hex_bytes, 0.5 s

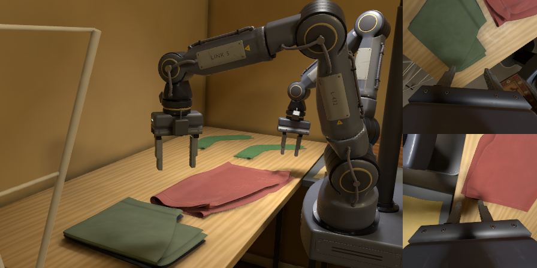R 334 409 1454, -9 99 -8, -99 -8 13, 38. L -50 295 927, 0 100 0, 95 -1 31, 68. Base. Camera 507, 1 23 97, 100 -3 0

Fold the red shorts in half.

8A38847C680580281F91780080080080080080060D800800800
